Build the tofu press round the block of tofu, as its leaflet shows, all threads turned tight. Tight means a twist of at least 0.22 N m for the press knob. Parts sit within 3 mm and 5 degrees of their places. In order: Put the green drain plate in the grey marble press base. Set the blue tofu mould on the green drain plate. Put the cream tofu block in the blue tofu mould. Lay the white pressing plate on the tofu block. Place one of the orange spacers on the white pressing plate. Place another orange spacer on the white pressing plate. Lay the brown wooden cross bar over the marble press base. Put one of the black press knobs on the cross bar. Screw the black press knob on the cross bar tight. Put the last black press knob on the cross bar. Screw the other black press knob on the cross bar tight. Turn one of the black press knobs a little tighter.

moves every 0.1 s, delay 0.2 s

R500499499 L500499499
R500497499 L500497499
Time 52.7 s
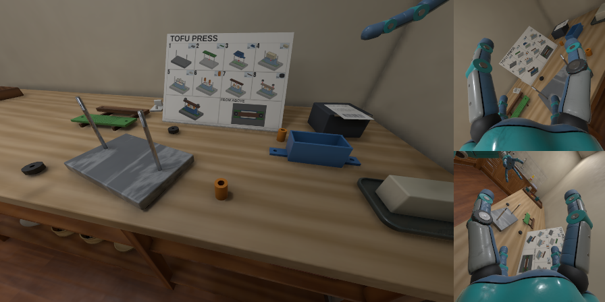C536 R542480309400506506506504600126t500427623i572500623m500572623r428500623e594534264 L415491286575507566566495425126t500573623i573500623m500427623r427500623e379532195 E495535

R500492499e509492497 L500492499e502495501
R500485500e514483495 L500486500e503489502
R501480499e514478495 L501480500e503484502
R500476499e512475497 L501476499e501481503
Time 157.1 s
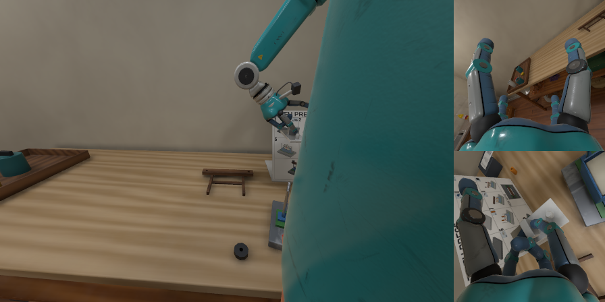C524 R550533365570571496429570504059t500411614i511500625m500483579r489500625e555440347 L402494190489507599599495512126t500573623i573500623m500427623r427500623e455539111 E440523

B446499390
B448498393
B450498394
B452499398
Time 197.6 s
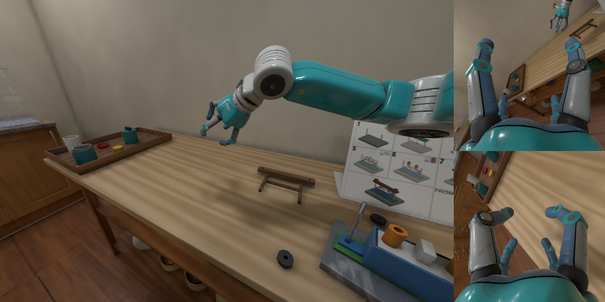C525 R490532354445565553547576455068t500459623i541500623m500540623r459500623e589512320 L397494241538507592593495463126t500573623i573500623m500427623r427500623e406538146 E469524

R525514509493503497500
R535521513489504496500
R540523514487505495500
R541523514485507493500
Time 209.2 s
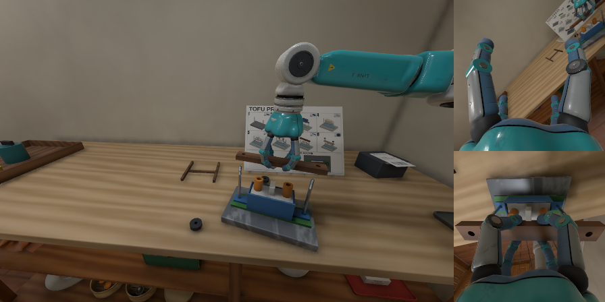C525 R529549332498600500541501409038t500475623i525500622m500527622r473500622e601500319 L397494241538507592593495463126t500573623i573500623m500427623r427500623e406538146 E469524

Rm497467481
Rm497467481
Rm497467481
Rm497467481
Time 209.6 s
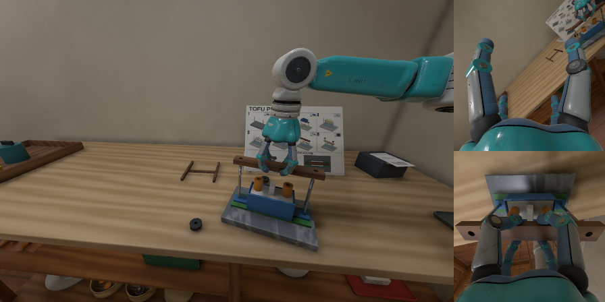C525 R529550332498600500541501409038t500475623i525500622m500527622r473500622e601500319 L397494241538507592593495463126t500573623i573500623m500427623r427500623e406538146 E469524

Rm497467481
Rm497467481
Rm497467481
Rm496467481
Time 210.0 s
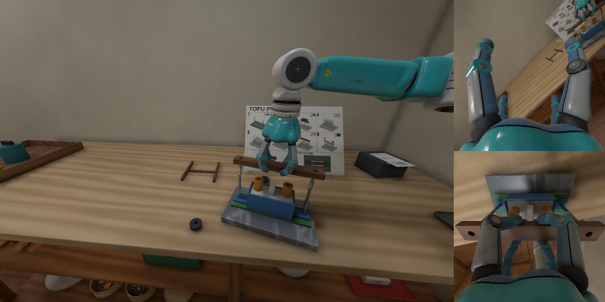C525 R529550332498600500541501409038t500475623i525500622m500527622r473500622e601500319 L397494241538507592593495463126t500573623i573500623m500427623r427500623e406538146 E469524

Rm496467481
R500499499m496467481
R499502499500499500500m496467481
R499506499m496467481
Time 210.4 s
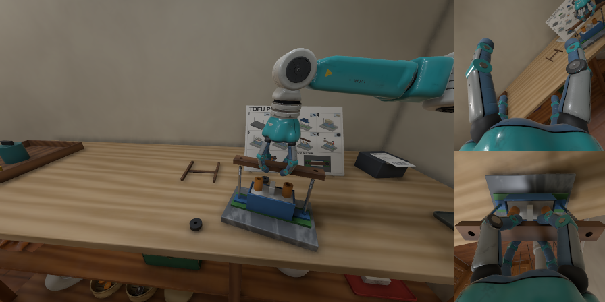C525 R529550332498600500541501409038t500475623i525500622m500527622r473500622e601500319 L397494241538507592593495463126t500573623i573500623m500427623r427500623e406538146 E469524

R500507500m496467481
R500506500m496467481
R500506499m496467481
R501506499m496467481
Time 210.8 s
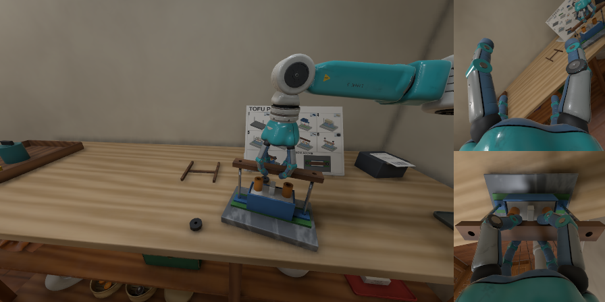C525 R528553332498600500542501409038t500475623i525500622m500527622r473500622e601502319 L397494241538507592593495463126t500573623i573500623m500427623r427500623e406538146 E469524

Rm496467481
Ri471500485m496467481
Rm496467481
Rm496467481
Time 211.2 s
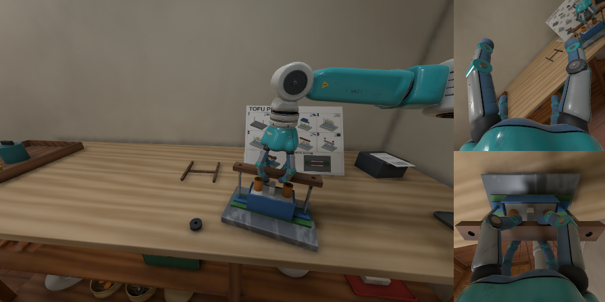C525 R528555332498600500542501409038t500475623i525500622m500527622r473500622e601503318 L397494241538507592593495463126t500573623i573500623m500427623r427500623e406538146 E469524

R500499500m496467481r534500481
R500503500m496467481
R499507499m496467481
R500510499m496467481
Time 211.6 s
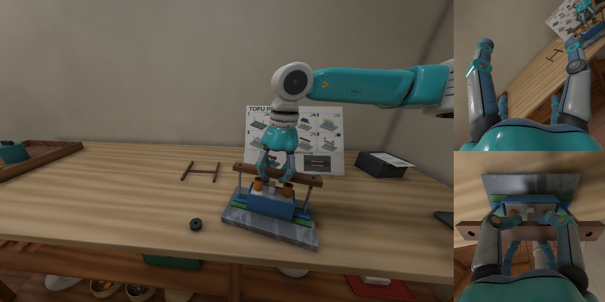C525 R528555332498600500542501409038t500475623i525500622m500527622r473500622e601503318 L397494241538507592593495463126t500573623i573500623m500427623r427500623e406538146 E469524

R500511500m496467481
R500507500m496467481
Rm496467481
Rm496467481
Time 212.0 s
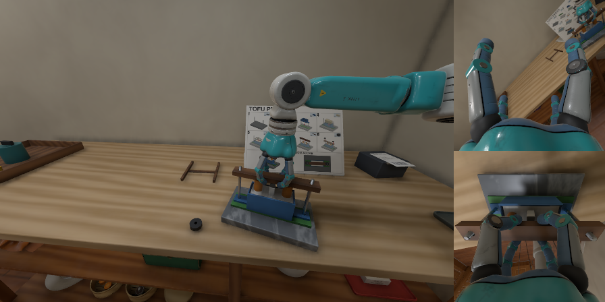C525 R528560332498600500542501409038t500475623i526500622m500527622r473500622e600505318 L397494241538507592593495463126t500573623i573500623m500427623r427500623e406538146 E469524

Rm496467481
Rt500518492i477500490m498474487r527500487
Rt500506498i492500498m499490497r510500497
Rt500499500i501500500m500501500r499500500
Rt500498500i502500500m500502500r498500500
Rt500497500i502500500m500503500r498500500
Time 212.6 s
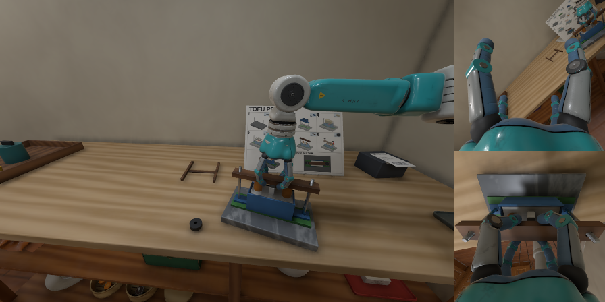C525 R528560332498600500542501409043t500473623i528500622m500529623r471500623e600505318 L397494241538507592593495463126t500573623i573500623m500427623r427500623e406538146 E469524

Rt500497500i503500500m500503500r497500500
Rt500489500i511500500m500511500r490500500
Rt500489500i513500500r488500500
Rt500493500i508500500m500506500r494500500
Ri502500500
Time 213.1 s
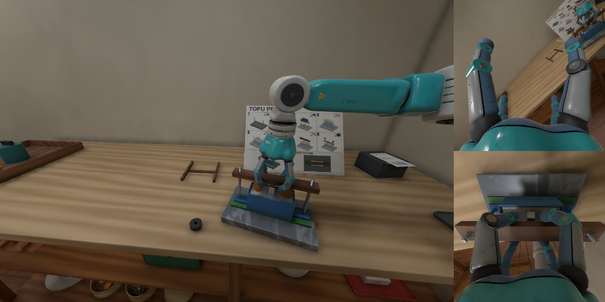C525 R528560332498600500542501409061t500463623i537500623m500537623r463500623e600505318 L397494241538507592593495463126t500573623i573500623m500427623r427500623e406538146 E469524

Rr501500500
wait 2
R501485500
R501472501
R503468512
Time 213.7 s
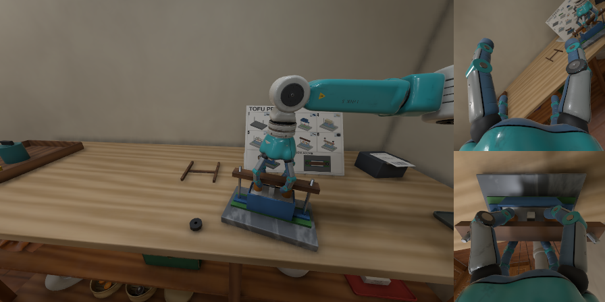C525 R528556332497600500542501409064t500461623i539500623m500539623r461500623e601504318 L397494241538507592593495463126t500573623i573500623m500427623r427500623e406538146 E469524

R505474524500498500500
R507494534500489500500
R507514539500478500500
R507522536500468499500
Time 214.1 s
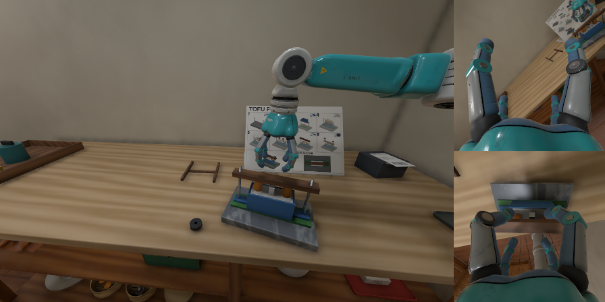C525 R530549341497600500548501412064t500461623i539500623m500539623r461500623e600498320 L397494241538507592593495463126t500573623i573500623m500427623r427500623e406538146 E469524

R506522530501460499500
R505521526501457499500
R505520525501457499500
R505521524500458499500
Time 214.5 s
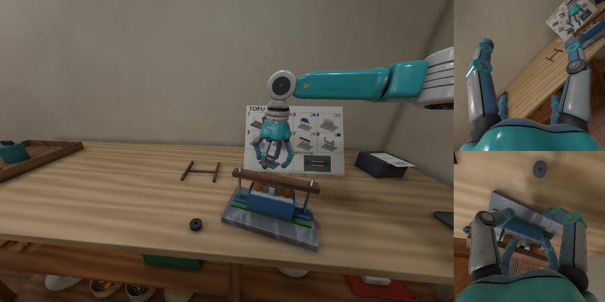C525 R532559356499600499587501451064t500461623i539500623m500539623r461500623e597500322 L397494241538507592593495463126t500573623i573500623m500427623r427500623e406538146 E469524

R505521523500458500500
R504523523500458500500
R504522524501461500500
R504520520501470500500
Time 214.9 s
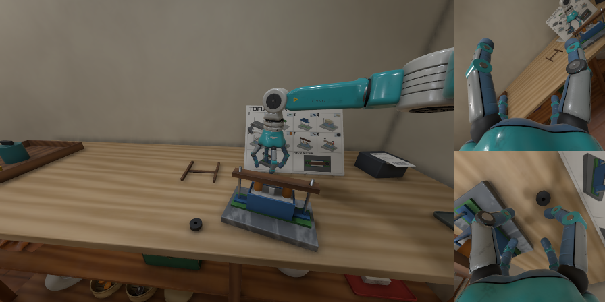C525 R534570366500600499599500512064t500461623i539500623m500539623r461500623e590502324 L397494241538507592593495463126t500573623i573500623m500427623r427500623e406538146 E469524

R504515516500479499500
R502508508500488499500
hold
hold
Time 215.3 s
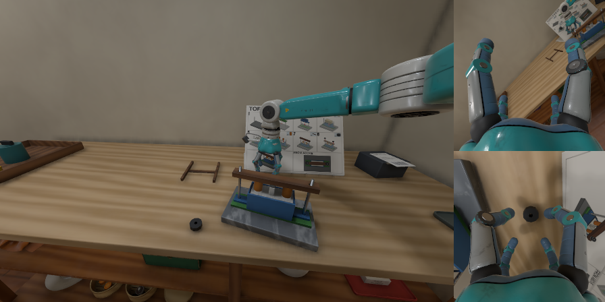C525 R535577373501600499589500545064t500461623i539500623m500539623r461500623e585504325 L397494241538507592593495463126t500573623i573500623m500427623r427500623e406538146 E469524

R501498500
hold
hold
hold
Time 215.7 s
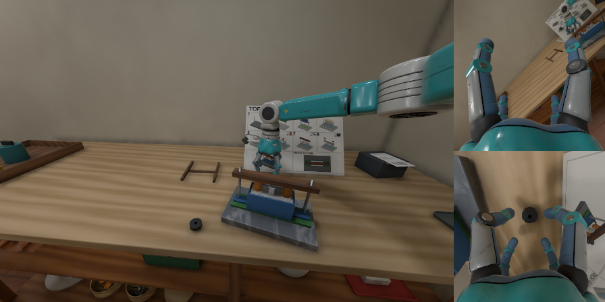C525 R536577374501600499589499545064t500461623i539500623m500539623r461500623e585504325 L397494241538507592593495463126t500573623i573500623m500427623r427500623e406538146 E469524

hold
hold
Rt500505500i495500500m500495500r505500500
hold
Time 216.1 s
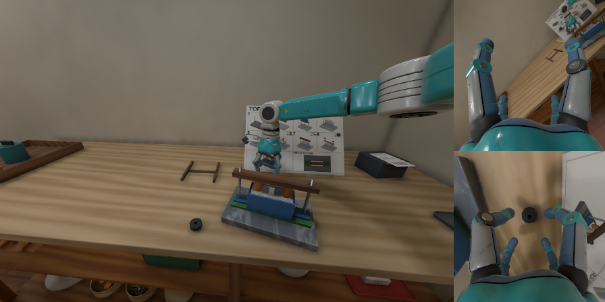C525 R536577374501600499589499545064t500461623i539500623m500539623r461500623e585504325 L397494241538507592593495463126t500573623i573500623m500427623r427500623e406538146 E469524

Rt500505500r505500500
Rt500505500i496500500m500496500r505500500
Ri496500500m500496500r505500500
Rt500503499r504500499
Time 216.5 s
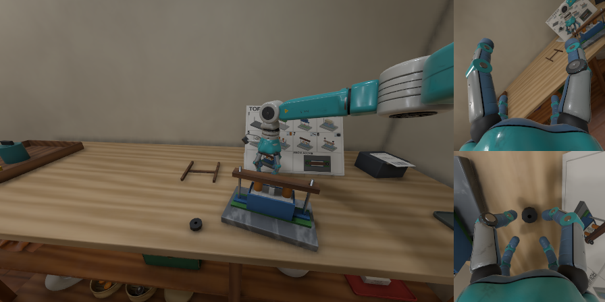C525 R536577374501600499589499545053t500467623i534500623m500534623r466500623e585504325 L397494241538507592593495463126t500573623i573500623m500427623r427500623e406538146 E469524

Rt500511497i485500496m500485496r515500496
Rt500504499i496500499m500496499r504500499
Rt500498501i502500501m500501501r497500501
Rm500506502
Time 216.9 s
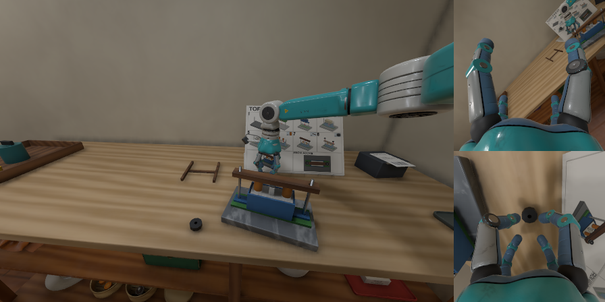C525 R536577374501600499589499545037t500475622i525500621m500525621r476500621e585504325 L397494241538507592593495463126t500573623i573500623m500427623r427500623e406538146 E469524

Rt500496501
hold
hold
R500507500500500501500
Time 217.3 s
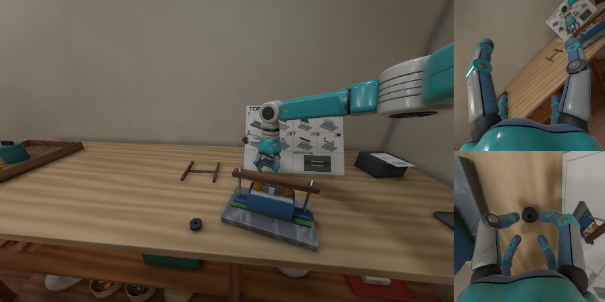C525 R536577374501600499589499545046t500470623i530500623m500530623r470500623e585504325 L397494241538507592593495463126t500573623i573500623m500427623r427500623e406538146 E469524

R500515500
R500519499500500501500
R500518500
R500516500
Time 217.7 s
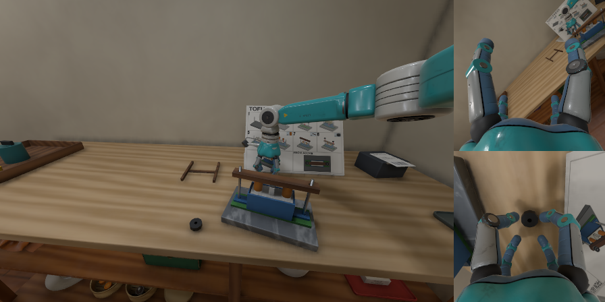C525 R535582374500600499589501545047t500470623i530500623m500530623r470500623e583507324 L397494241538507592593495463126t500573623i573500623m500427623r427500623e406538146 E469524

R500512500
R501506499
hold
hold
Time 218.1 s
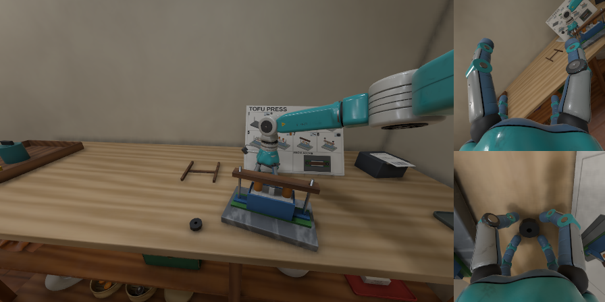C525 R535588374500600499589501545047t500470623i530500623m500530623r470500623e581509323 L397494241538507592593495463126t500573623i573500623m500427623r427500623e406538146 E469524

hold
hold
hold
hold
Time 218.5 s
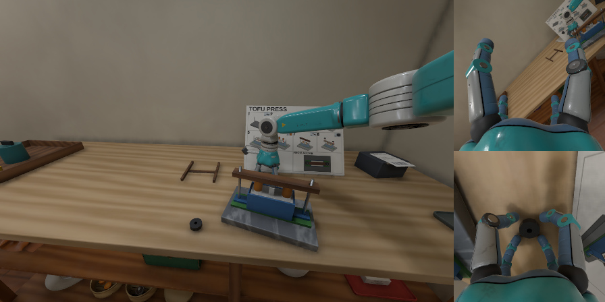C525 R535588374500600499589501545047t500470623i530500623m500530623r470500623e581509323 L397494241538507592593495463126t500573623i573500623m500427623r427500623e406538146 E469524

Rt500505500i495500500m500496500r505500500
hold
Rt500505500i495500500m500496500
Rt500505500i495500500m500496500r505500500
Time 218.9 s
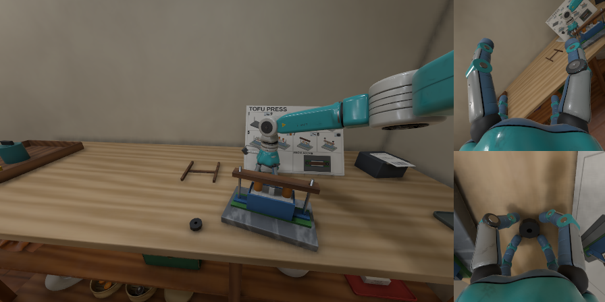C525 R535588374499600499589501545041t500473623i527500623m500528623r473500623e581509323 L397494241538507592593495463126t500573623i573500623m500427623r427500623e406538146 E469524

Rt500505500i495500500m500496500r504500500
Rt500505500i495500500m500496500r505500500
Rt500505500i495500500m500496500r505500500
Rt500501500i499500500m500495500r501500500
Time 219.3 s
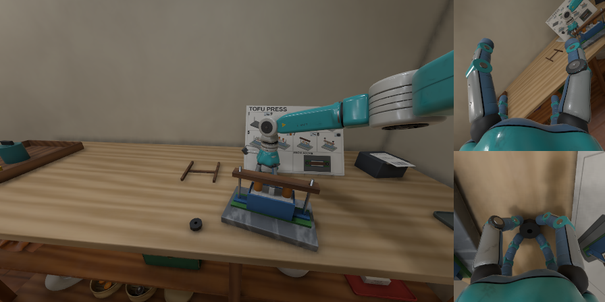C525 R535588374499600499589501545031t500479623i522500623m500524623r477500623e581509323 L397494241538507592593495463126t500573623i573500623m500427623r427500623e406538146 E469524

Rt500505498i493500497m500493498r507500497
Rt500510495i485500493m500486494r514500493
Rt500515492i479500489m500481490r520500490
Rt500514493i480500490
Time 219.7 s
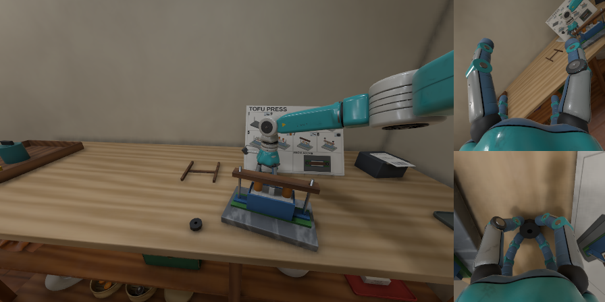C525 R535588374500600499589501545028t500480623i521500623m500522623r479500623e581509323 L397494241538507592593495463126t500573623i573500623m500427623r427500623e406538146 E469524

hold
Rt500513494
hold
hold
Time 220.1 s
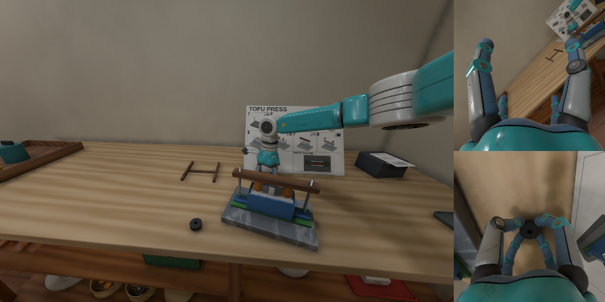C525 R535588374500600499589501545027t500481623i520500623m500521623r479500622e581509323 L397494241538507592593495463126t500573623i573500623m500427623r427500623e406538146 E469524

R500490500
R500481500
R500476500
R500476499
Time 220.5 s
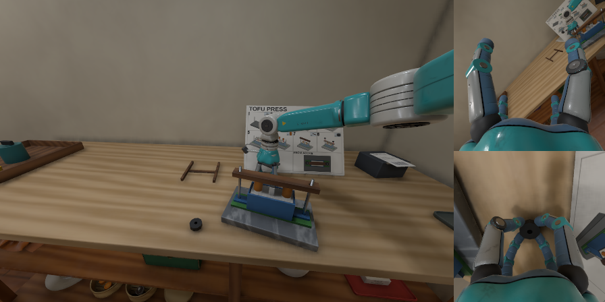C525 R535584374499600500589501545027t500481623i520500623m500521623r479500622e582508324 L397494241538507592593495463126t500573623i573500623m500427623r427500623e406538146 E469524

R500479499
R501485499
R500492499
R500496500
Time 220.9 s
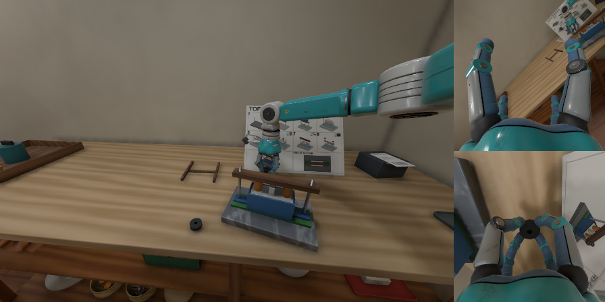C525 R535576374499600500589501545027t500481623i520500623m500521623r479500622e585504325 L397494241538507592593495463126t500573623i573500623m500427623r427500623e406538146 E469524

hold
hold
R497488495501490500500
R493476490501478500500
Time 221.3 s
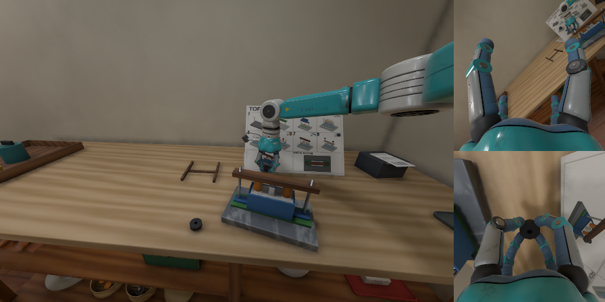C525 R535576374500600499589501545027t500481623i520500623m500521623r479500622e585503325 L397494241538507592593495463126t500573623i573500623m500427623r427500623e406538146 E469524

R488471484500469501500
R484473480500463500500e505491501
R483476479500460500500
R483477479500459500500
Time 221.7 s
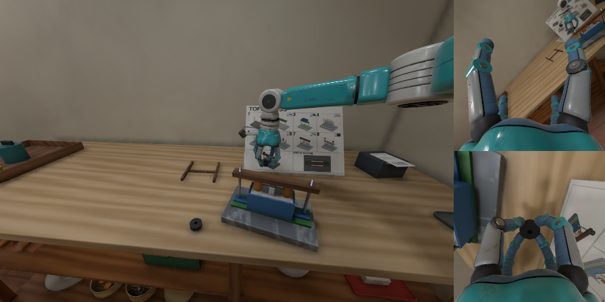C525 R530565368499600500562500579027t500481623i520500623m500521623r479500622e588498325 L397494241538507592593495463126t500573623i573500623m500427623r427500623e406538146 E469524

R484479479500459500500
R484481479500459500500
R483482479500459500500
R483483479501460499500
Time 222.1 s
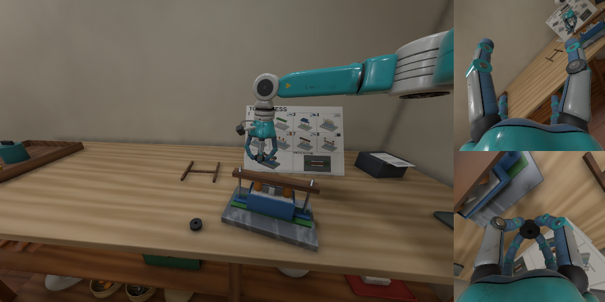C525 R523556358499600500504500600027t500481623i520500623m500521623r479500622e588494327 L397494241538507592593495463126t500573623i573500623m500427623r427500623e406538146 E469524

R481483477501459500500
R481485476500459500500
R480487474500462499500
R479489474501465499500
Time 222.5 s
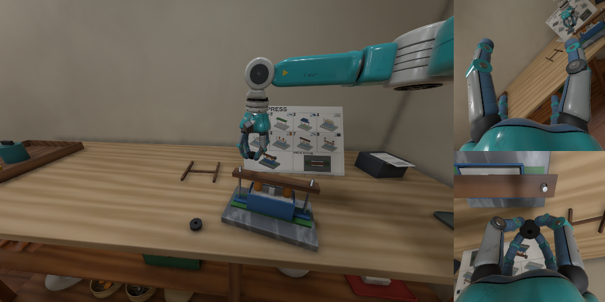C525 R515549348499600501444499583027t500481623i520500623m500521623r479500622e585491328 L397494241538507592593495463126t500573623i573500623m500427623r427500623e406538146 E469524

R483497480500473500500
R489504487500482500500
R495505493500491500500
hold
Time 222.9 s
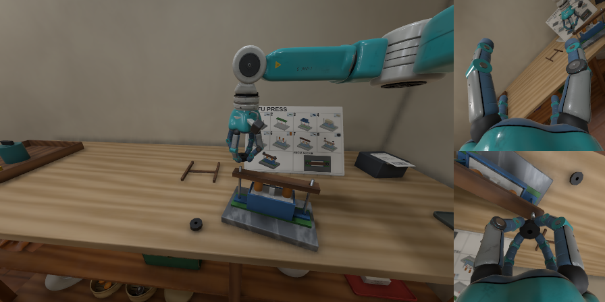C525 R507549339499600501415499552027t500481623i520500623m500521623r479500622e580491330 L397494241538507592593495463126t500573623i573500623m500427623r427500623e406538146 E469524

hold
hold
hold
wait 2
R501501499
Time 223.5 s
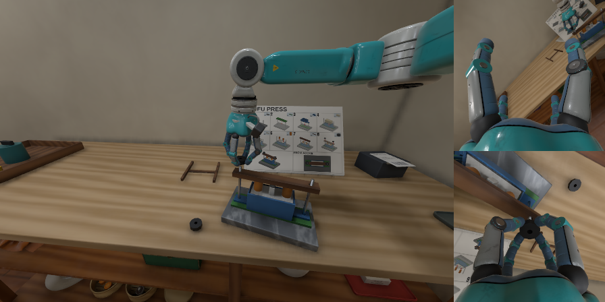C525 R507549339499600501414499552027t500481623i520500623m500521623r479500622e580491330 L397494241538507592593495463126t500573623i573500623m500427623r427500623e406538146 E469524

R501503499501500500500
R501504499
R500503499
R500503499
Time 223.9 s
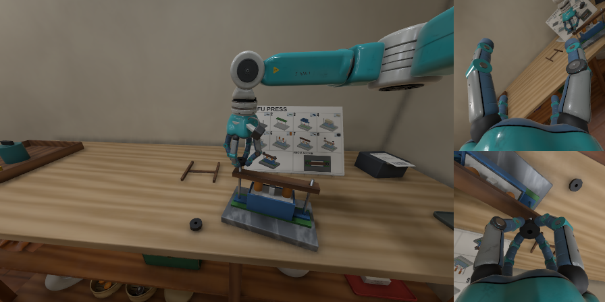C525 R508550339499600502414498552027t500481623i520500623m500521623r479500622e580492329 L397494241538507592593495463126t500573623i573500623m500427623r427500623e406538146 E469524

R500503499
hold
Ri482499491m500481491r518499492
hold
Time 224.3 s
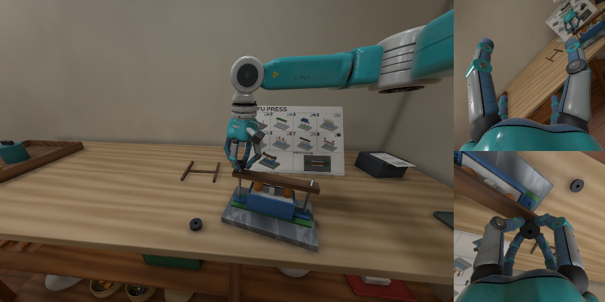C525 R508552339499600502414498552027t500481623i520500623m500521623r479500622e580493329 L397494241538507592593495463126t500573623i573500623m500427623r427500623e406538146 E469524

hold
R501501500
R501504500
R500504500500501500500
R500502499500507500500
R501500499500526501500
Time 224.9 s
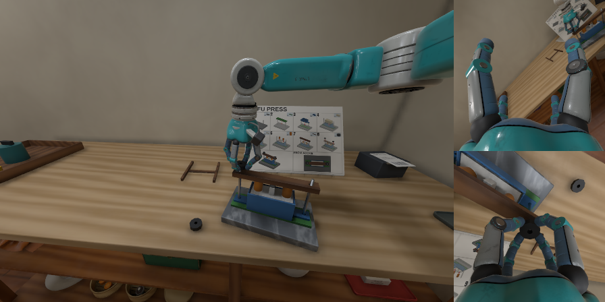C525 R508553339499600502415498552027t500481623i520500623m500521623r479500623e580494329 L397494241538507592593495463126t500573623i573500623m500427623r427500623e406538146 E469524

R500500499500545501500
R500500499500554500500
R500500499500556500500e497513497
R500500499501556500500
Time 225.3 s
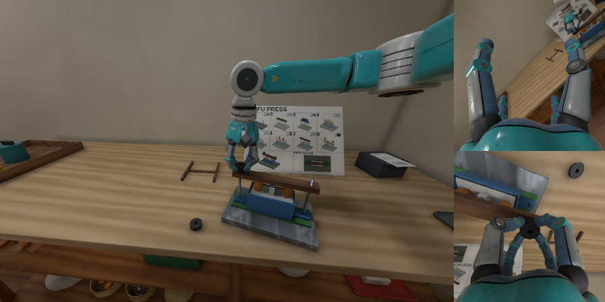C525 R507554339499600502448498585027t500481623i520500623m500522623r479500623e579496329 L397494241538507592593495463126t500573623i573500623m500427623r427500623e406538146 E469524

R500500499501556500500
R500500499500555501500
R500500499500556501500
R500500500500556500500
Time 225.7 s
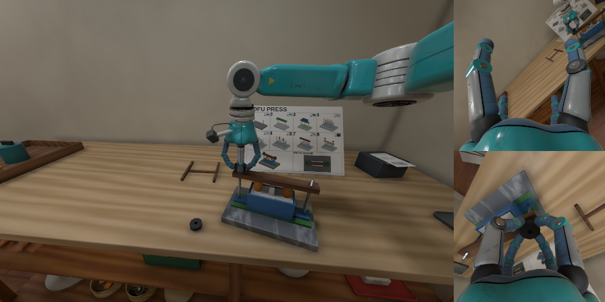C525 R507554339501600502529498596027t500481623i520500623m500522623r479500623e578500328 L397494241538507592593495463126t500573623i573500623m500427623r427500623e406538146 E469524

R500500500500556500500
R500500500501556500500
R500500500501556500500
R500500500500556500500e497514495
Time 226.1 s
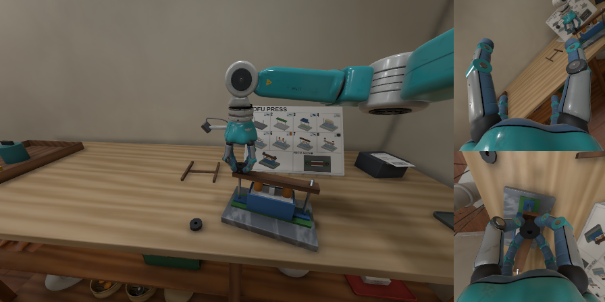C525 R507554339502600500591498542027t500481623i520500623m500522623r479500623e577504327 L397494241538507592593495463126t500573623i573500623m500427623r427500623e406538146 E469524

R501500500500556500500
R501500500500555500500e501502499
R501500500501555500500
R501500500501556500500
